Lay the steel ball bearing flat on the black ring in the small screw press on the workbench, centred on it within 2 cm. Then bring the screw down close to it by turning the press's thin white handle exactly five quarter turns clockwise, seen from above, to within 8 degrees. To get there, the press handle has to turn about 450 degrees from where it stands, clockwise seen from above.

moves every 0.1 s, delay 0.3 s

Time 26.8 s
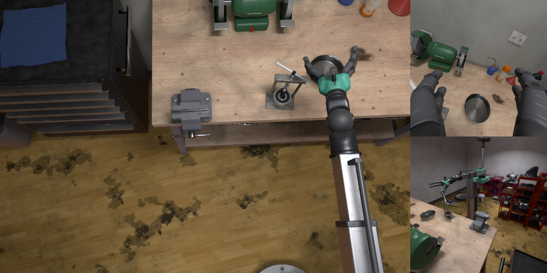C574 R598737386508529595591459505126t518426646i518574646m482574646r482426647e594720303

R494513494493500501500
R492508489495500501500
R491504486
R491502484
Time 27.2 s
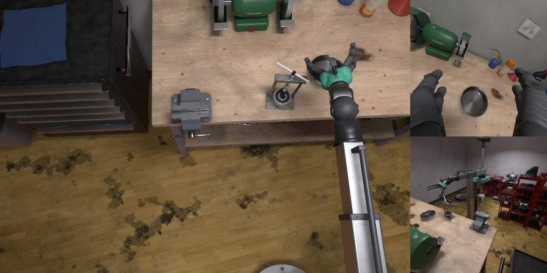C574 R599745388507541591589457512126t518426646i518574646m482574646r482426647e595720307

R489501481
R485500479
R480500479
R475500481
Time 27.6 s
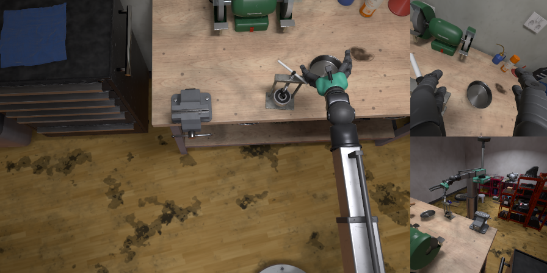C574 R596747382507545589590458514126t518426646i518574646m482574646r482426647e592720302

R471501490
R469501501
R472501514r500499499
R477501523500500500500
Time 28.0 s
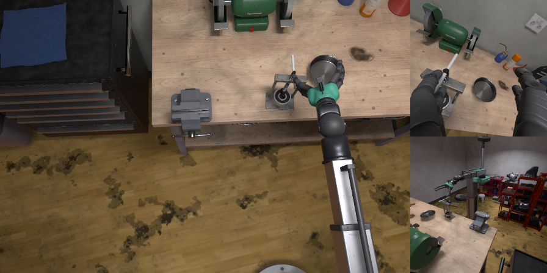C574 R586747372507545589590458514126t518426646i518574646m482574646r482427647e582720293

R485501530
R493500533500500500500
R503500533r500499500
R511500531
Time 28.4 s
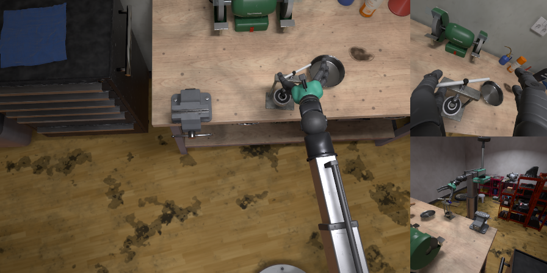C574 R575747378507545589590458514126t518426646i518574646m482574646r482427647e574720298

R516500529
R520500528500500500500
R525500523r500502501
R529500515
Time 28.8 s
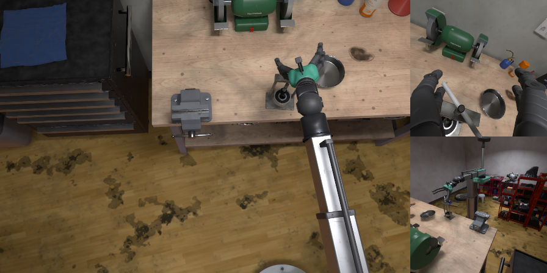C574 R576748394507546589590458514126t518426646i518574646m482574646r482424646e576720316

R531500503r500502501
R530500492500500500500r500502501
R526500480r500502501
R518500473
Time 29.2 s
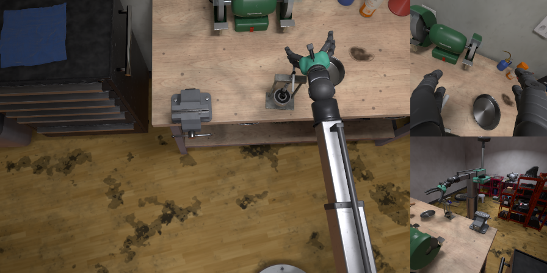C574 R588748402507546589590458514126t518426646i518574646m482574646r482425646e586720323

R509500468
R500501467
R492501467
R486501469
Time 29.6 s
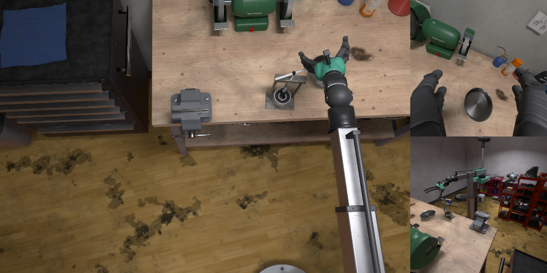C574 R597748395507546589590458514126t518426646i518574646m482574646r482427647e593720315

R482501473r500499499
R480501477500500500500
R479501482499500500500r500498499
R481500488
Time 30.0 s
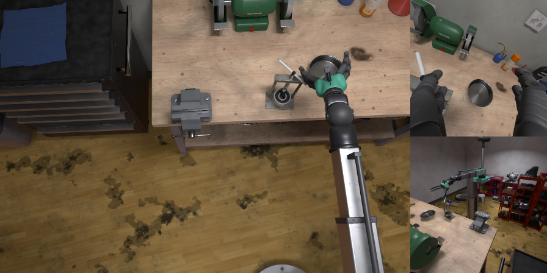C574 R595748380507546588590458514126t518426646i518574646m482574646r482428647e591720301

R484500495r500498499
R486500499
R489500502r500498499
R492500502
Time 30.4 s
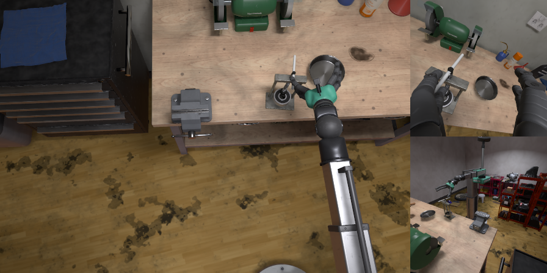C574 R585748372508546588590458514126t518426646i518574646m482574646r482427647e582720293

hold
hold
R500500500
Rr500499500
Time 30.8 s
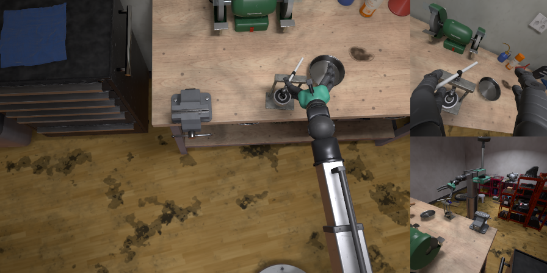C574 R581748372508546588590458514126t518426646i518574646m482574646r482426646e579720293

R500499500
R502495497503500500500
R504490494505500500500
R505483492509500499500
R503479490511500499500r500501500
R494479480511500499500
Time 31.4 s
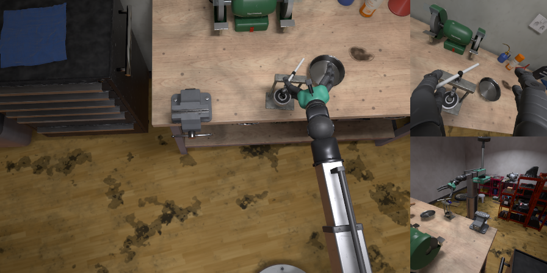C574 R581747372507545589590458514126t518426646i518574646m482574646r482425646e579720292

R485482470509500499500
R480487464507500500500
R479491463505501500500
R479493466504500500500
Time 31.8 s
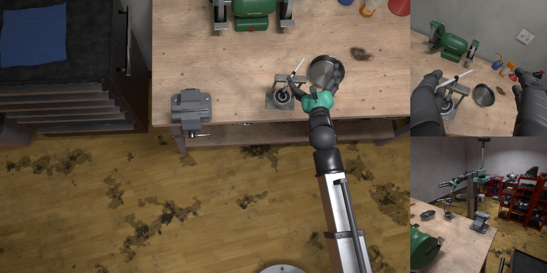C574 R580738364508530595589455507126t518426646i518574646m482574646r482426646e577720279

R482494470503500500500
R487496478502500500500
R491497485
R494498491501500500500
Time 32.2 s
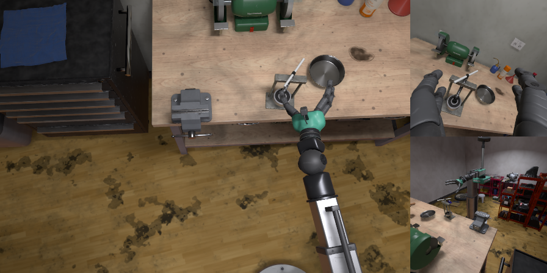C574 R572734350508524597589455504126t518426646i518574646m482574646r482426646e572720267

R497499495
hold
R500500500
hold
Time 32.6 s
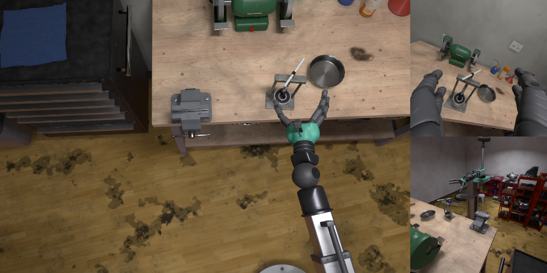C574 R567733343508521597589454502126t518426646i518574646m482574646r482426646e568720258

hold
hold
hold
hold
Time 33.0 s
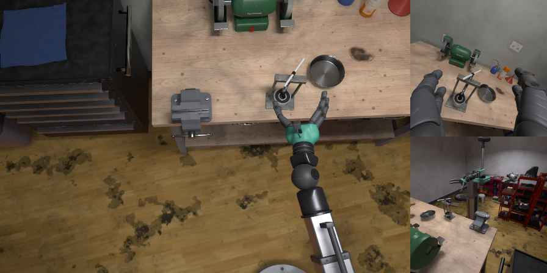C574 R567733342508521597589455502126t518426646i518574646m482574646r482426646e568720258

hold
hold
hold
hold
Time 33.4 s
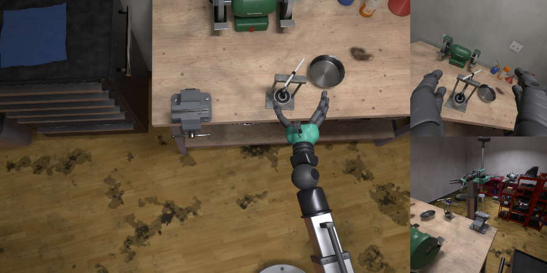C574 R567733342508521597589455502126t518426646i518574646m482574646r482426646e568720258

done
